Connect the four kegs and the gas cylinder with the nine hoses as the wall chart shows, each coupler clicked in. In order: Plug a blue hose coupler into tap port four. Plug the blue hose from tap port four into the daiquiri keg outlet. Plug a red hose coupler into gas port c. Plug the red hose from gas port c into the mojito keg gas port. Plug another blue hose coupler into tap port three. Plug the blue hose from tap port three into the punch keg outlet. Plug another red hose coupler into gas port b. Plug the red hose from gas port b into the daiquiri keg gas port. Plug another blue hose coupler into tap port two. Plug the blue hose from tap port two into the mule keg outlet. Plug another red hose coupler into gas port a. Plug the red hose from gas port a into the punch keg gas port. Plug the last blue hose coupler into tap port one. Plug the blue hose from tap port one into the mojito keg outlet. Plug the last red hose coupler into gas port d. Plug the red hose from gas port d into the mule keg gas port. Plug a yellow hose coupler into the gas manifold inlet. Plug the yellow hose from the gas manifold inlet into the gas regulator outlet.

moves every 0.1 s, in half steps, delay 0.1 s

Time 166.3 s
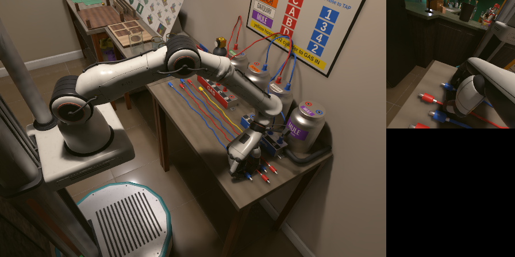C546 R560715392517594470412501453013t524543654i525591656m509562605r486557594l470555585e495596416

hold
R499504496i500496501
Rt500502501i500496501
Rt500502501i500496501
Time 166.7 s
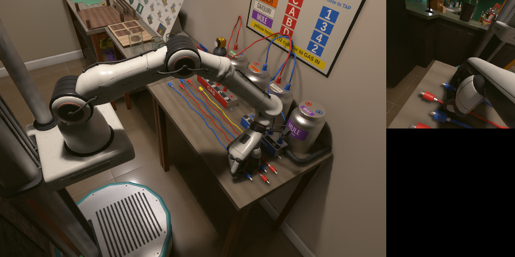C546 R561715392517594470412501453007t524546654i525587656m509562605r486557594l470555585e495596416

Ri500496500
R496500498t500503500i500495500
R496494498t500503500i500495500
R496484498t500499500i500499500
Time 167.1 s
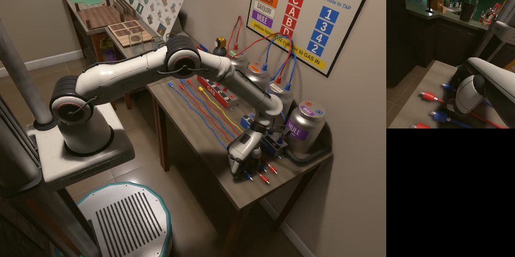C546 R560715392517594470412501453004t524547655i525583657m509562605r486557594l470555585e494595416

R497474497t501507497i501493496m500500498r500500498l500501498
R499464498t502513494i503488493m500499495r500500496l501500496
R497462500t501509497i501491496r500500496l501501496
R498474501i501492497m500500495r500500496l501501496
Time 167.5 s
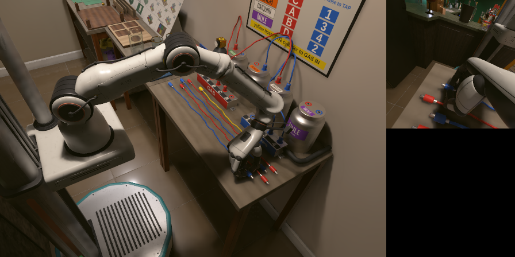C546 R560709392517594470412501453001t524549654i526581656m509561602r486557591l470555582e493591415

Rm500500495r500500496l501501496
Rr500500496
Rm500500496r500501496l500501497
R497494500503502500500m500500496r500501496l500501497
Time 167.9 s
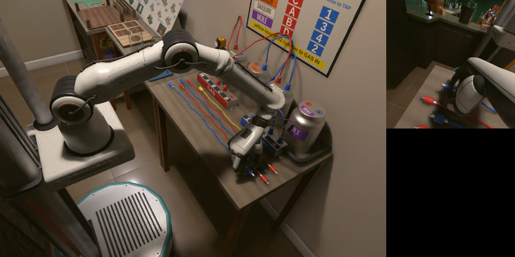C546 R560707392517594470412501453001t524549654i526581657m509561597r486557586l470557578e493591415

R494476499513510497500m500500496r500501496l500501497
R494456499525518496500t501509496i502491495m500501496r499501496l500501497
R494440505538524493500l500501497
R493434511548528490500t501511495i502490494m500502498r499502498
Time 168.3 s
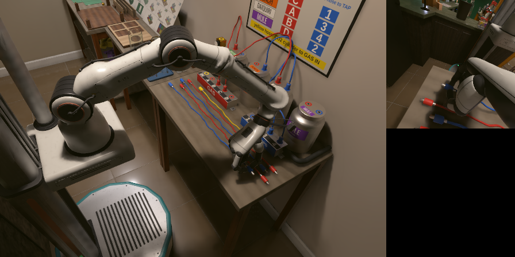C546 R560701393517597480408508462001t524549654i526581657m509562591r486558582l470558574e490582409

R494436518550528488500t502512495i502488494m500502498l500501499
R497442525552528489500t502514494i502487493r500502499
R499450531552528489500t502515493i503485492r500502499
R501456530550526488500t502517492i503484491
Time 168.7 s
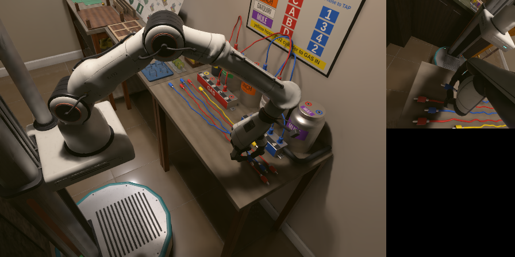C546 R559689399525596511404526489002t524549654i526581656m509564589r486560580l469559572e482570399

R502462534550526488500
R503464536548526487500
R503468536547526488500
R502470537545526489500
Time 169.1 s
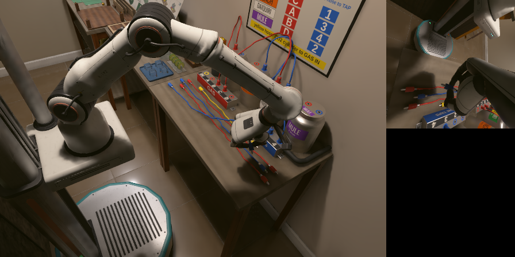C546 R561681408538585536408534518001t523550654i526581656m509564589r486561580l469560572e477564392

R503474539542528489500
R504476540542528489500
R506478539540528489500
R509480539538530490500
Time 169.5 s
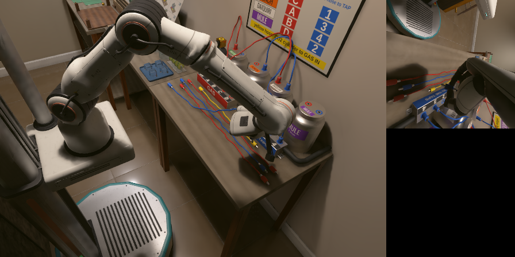C546 R563675417553568550417531547001t523550653i526581656m509564589r486561580l469560572e473560389

R510482541537530491500
R510486541534530491500
R511488542529528492500
R514490543528528493500
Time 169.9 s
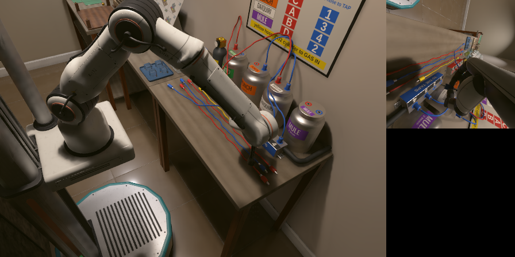C546 R567671426569552551432521571001t523550653i526581656m509564589r486561580l469560572e471559388

R515492544525528493500
R516496546523530494500
R519498546521528494500
R522502546518528493500
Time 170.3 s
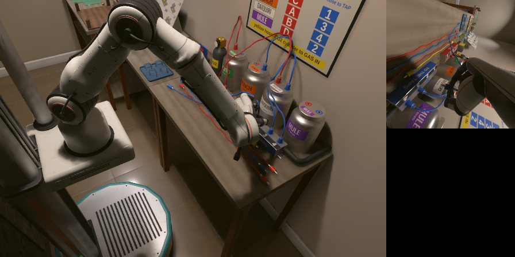C546 R572669436581541543450509586001t523550653i526581656m509564589r486561580l469560572e471559392

R525506547516526495500
R527508550513526494500
R529512551509524495500
R530516553507522497500
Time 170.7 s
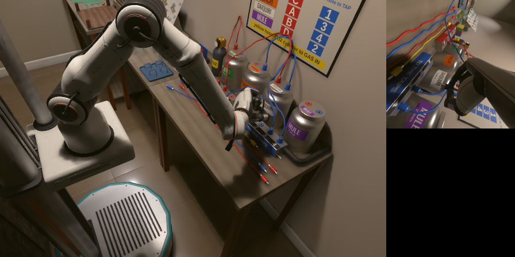C546 R579670445589534530468501595001t523550653i526581656m509564589r486561580l469560572e474561398

R530516550507520497500
R524514540506516498500
R513508523503508497500
Rt504516493
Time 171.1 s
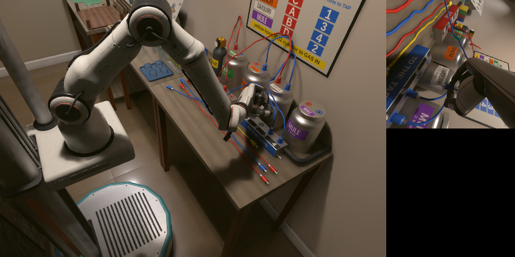C546 R586674454593532520480497598001t523550653i526581656m509564589r486561580l469560572e477564405

hold
Rt503512495i502487493r500501499l500500499
Rt503508498i502491496m500501499r499501498
Rt502506498i501492496m500500499r499501499
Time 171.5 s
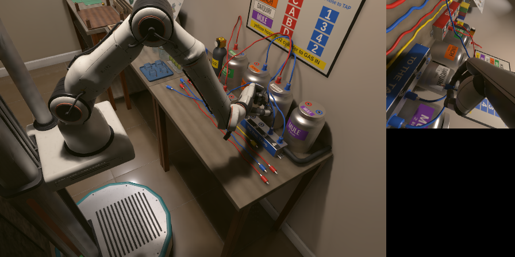C546 R586674454593531520480497598002t524550654i526581656m509564589r486561579l468560572e477564405

R498498501
hold
R498498501t501509497m500500501l501500501
hold
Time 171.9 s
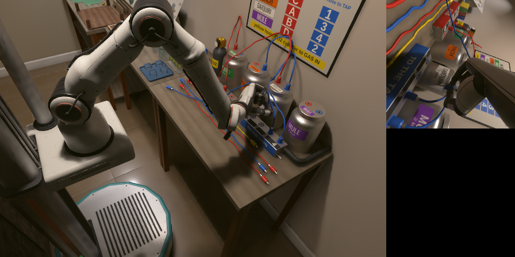C546 R586674454593531520480497598003t524549654i526581657m509564588r485562579l468560571e477565405

hold
hold
hold
hold
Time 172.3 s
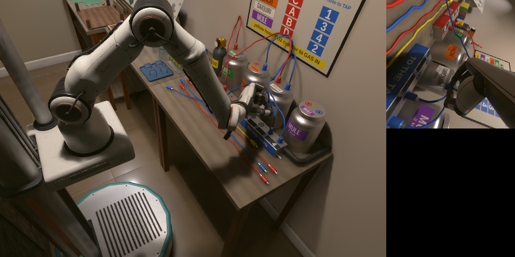C546 R586674455593531520480497598002t524549654i526581657m509564589r485562579l468560572e477565405

hold
R499530498501502502500
R499562498504502505500
R497580500504500505500i502491496
R499572498503502503500t502508497i502492496
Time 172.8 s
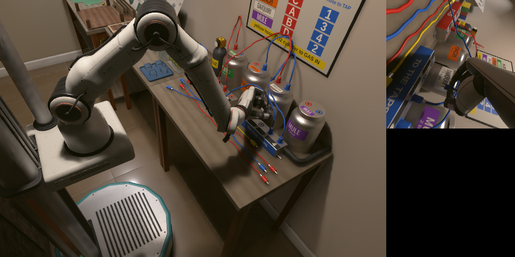C546 R587683454592533519481495598002t523549654i526581657m509564589r485562579l468560572e483572405

R496552498t502510496i502491495
R497526500t502511496i502489495
R497512500t502512495i502488494
R497510500501500502500t502508497i501492496m500500499l501500500
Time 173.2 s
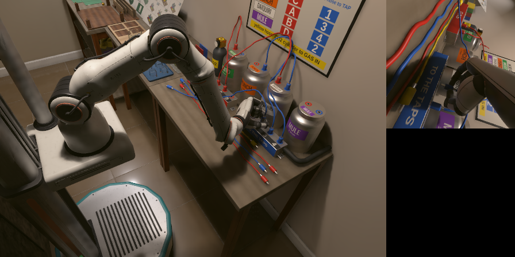C546 R587693454592534519482494598002t524549654i526581657m509564589r485562579l468560572e487577406

R497510500t501507498i500493497
R497510500
Rt503508497i502491496m500500501
Rt503509496i502489494
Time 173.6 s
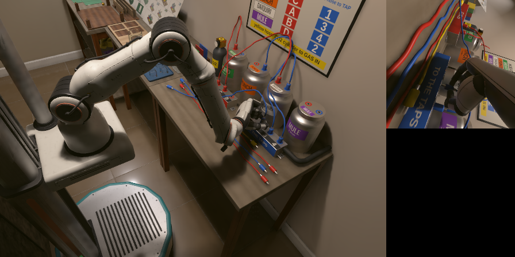C546 R587695455592534519482493598002t523549654i525582657m509564588r485562579l469560572e488579406

Rt503511495i502488493
Rt503512495i502487493
Rt503514494i503486492
Ri503485492
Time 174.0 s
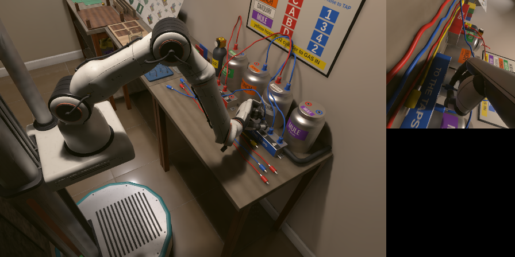C546 R587695455592534519482493598002t523550654i526581657m509564589r485562579l469560572e488579406

hold
hold
R497504497t503515493i503484491
R497508497t503516493i503483491
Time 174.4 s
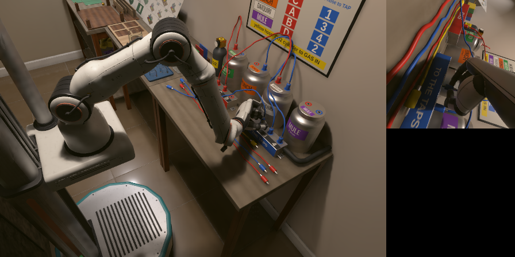C546 R587695455592534519482493598002t523550654i526581657m509564589r485562579l469560572e488579406

R497510497t504516493
R496512495
R496514495
R496516495
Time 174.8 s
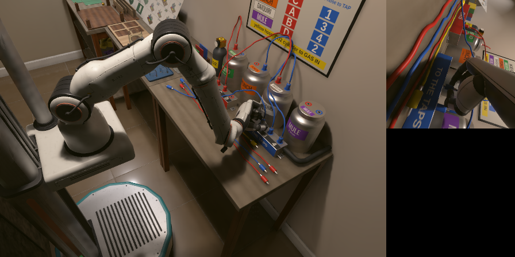C546 R587696454592534519482493598001t523550654i526582657m509564589r485562579l469560572e489580406

R496520495
R498522494
R498524494
R498522494
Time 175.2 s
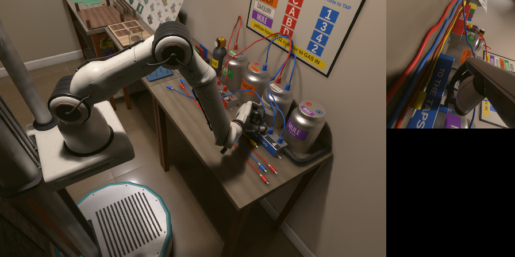C546 R587698454592534519482493598001t523551653i526582657m509564589r485562579l469560572e490582406

R498522494
hold
R498520494
hold
hold
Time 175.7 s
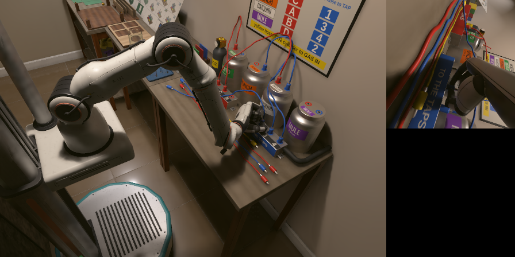C546 R587698454592534519482492598001t521551653i525582657m509564589r485562579l469560572e490582406

R497508497t503508497i502491496
R497500500t501500500i500499500l500500501
R496498498t500499500i500501500l500500501
R490496498t500498500i500501500l501500500
R479494493i500501499l501500500
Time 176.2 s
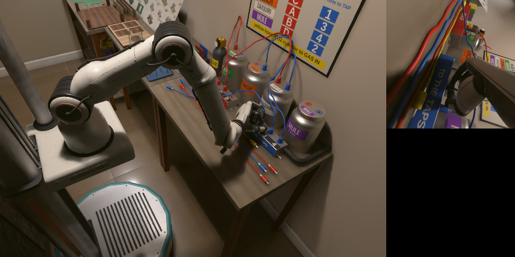C546 R586698454592535519482493598004t521549653i525584658m509564589r485562579l468560572e489581406

R466490489t500497500i500502499
R459486471498504501500t501494500i499507499m500498506r501497504l501497503
R451482452499506506500t502495501m500497510r500498504l501498504
R436470436495504507500t502496501m500497511r500497509l501497508
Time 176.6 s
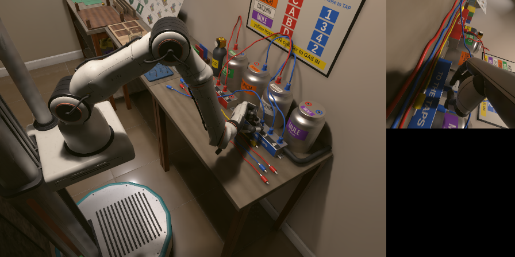C546 R579696450592536517484493599009t522545653i525589656m509563593r486560581l469558574e485575403

R418462433487498506500m499500509r500499506l501499505
R408450446473482498500m499501506r500499503
R408442466461464490500t501500500m500500503r500500503l501500502
R420440493455452482500m500500502l501500502
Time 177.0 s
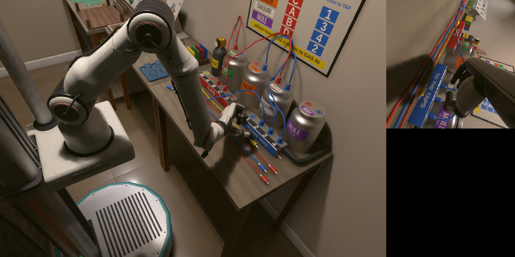C546 R561687438590538520476507597013t524542654i524592656m509562604r486558588l469556580e471558395

R429444511454448478500i500499500r500500503l501500502
R440446525453446474500r500500503l500500503
R451450534452444472500
R462456539453444471500r500499502
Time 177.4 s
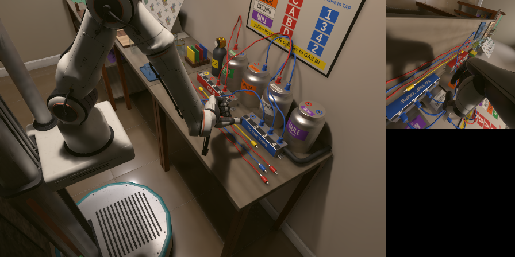C546 R546675442585533542447545572013t524543654i524592657m509561605r486558592l469556583e453546398

R467458539455444469500r500499502l501500501
R469460538457444468500
R472460538458446467500
R474462538458446464500
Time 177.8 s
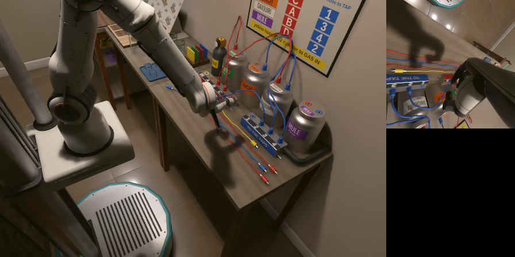C546 R537666451571532563441576528013t524543654i524592657m509561605r486557594l470556585e440540402

R474464538460444463500
R474466538460444463500
R476466537461446462500
R474468538463444460500
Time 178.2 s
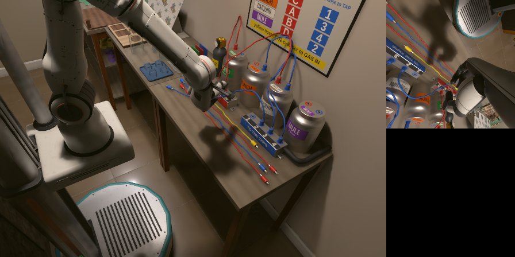C546 R531659460550536579463591481013t524543654i524591657m509561605r486557594l470556585e429537403

R473472540464444462500
R471476541464444462500
R471478541467446462500
R473480543466444461500
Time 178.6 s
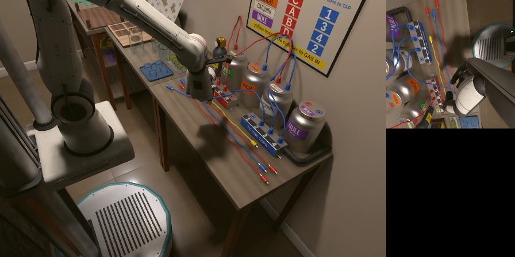C546 R524655469527548584505586449013t524543654i524591657m509561605r486557594l470556585e421536403

R471484544469442461500
R471490544470442463500
R471494544471442464500
R471498547473442463500
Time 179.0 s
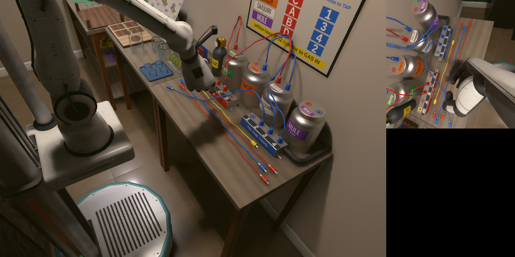C546 R517652478507563577552564443013t524543654i524591657m509561605r486557594l470556585e417536403

R469502548474440464500
R465506552475440466500
R463514556478440466500
R454528568485436468500
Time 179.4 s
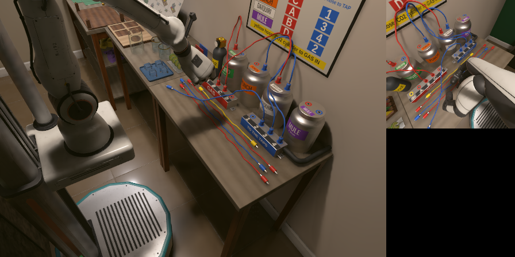C546 R509654489493578562588534466013t524543654i524591657m509561605r486557594l470556585e417536404

R450538571490442475500
R463530550496462485500
R480518526501482494500
R492508509503494497500
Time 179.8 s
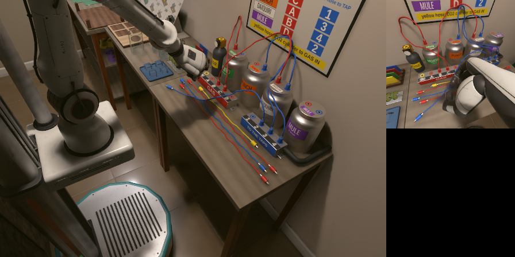C546 R500661501485585551598518499013t524543654i524591657m509561605r486557594l470556585e421537409

R493508508503496500500
R493508508502496499500
R492508509502494499500
R492508509502494499500
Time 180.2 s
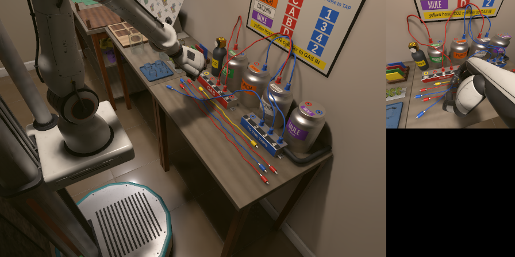C546 R498663503484584551599517503013t524543654i524591657m509561605r486557594l470556585e422537411

R493508511502494499500
R493508511500494497500
R493506511500494497500
R492506509500494497500
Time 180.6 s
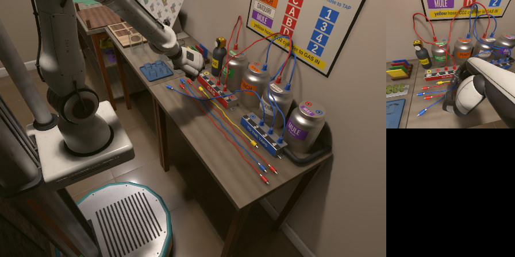C546 R497665506482584551598516508013t524543654i524591657m509561605r486557594l470556585e424537412

R492508509499494498500
R494504505
hold
hold
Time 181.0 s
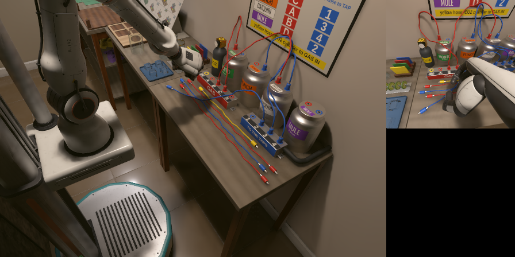C546 R495666508481585549598515511013t524543654i524591657m509561605r486557594l470556585e425538414

hold
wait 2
R500500497
R499500496
hold
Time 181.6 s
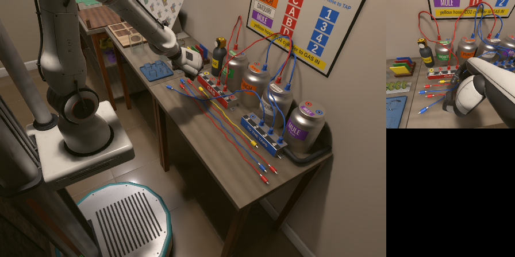C546 R495667508481585549598515511013t524543654i524591657m509561605r486557594l470556585e425538414

hold
hold
R488500520499490496500
R473508543499476493500
R458534562498462491500
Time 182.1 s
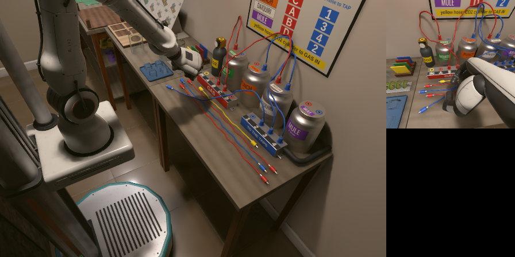C546 R494667511480585548598513517013t524543654i524591657m509561605r486557594l470556585e426538416

R450562571497452490500
R453584569497444487500
R461594557496440483500
R470604542496438483500
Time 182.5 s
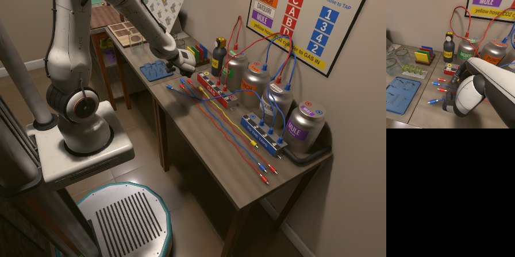C546 R483682525472589535586506551013t524543654i524591657m509561605r486557594l470556585e437546432

R479606528496440483500
R490594513497454487500
R495574504498468491500
R499538498502484496500
